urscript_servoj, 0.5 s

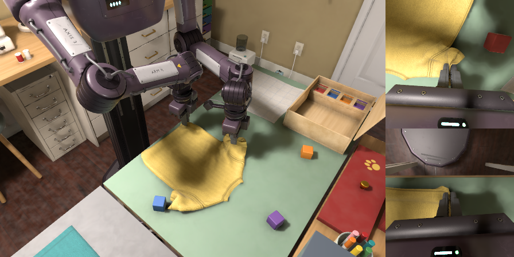R joints 55 -2 -106 88 -69 -34 162, 238 99 31, -2 7 -100, -27 96 7, 4. L joints 2 1 -5 93 -54 -94 85, 433 158 52, 4 8 -100, -44 90 5, 4. Torso joints 855. Base. Camera 832 -352 759, -54 44 -72, 64 77 -1
servoj([0.9597, -0.0335, -1.8587, 1.5424, -1.2040, -0.5859, 2.8322]) # right
rq_move(246) # right
servoj([0.0293, 0.0195, -0.0825, 1.6232, -0.9476, -1.6441, 1.4822]) # left
rq_move(246) # left
set_torso([0.855])
set_base([0.000, 0.000, 0.0000])

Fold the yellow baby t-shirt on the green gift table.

servoj([0.9714, 0.1174, -1.8389, 1.6896, -1.1173, -0.5894, 2.7936]) # right
rq_move(242) # right
servoj([0.0862, -0.0510, -0.1563, 1.6118, -0.9811, -1.7666, 1.3922]) # left
rq_move(243) # left
set_base([0.000, 0.000, 0.0001])
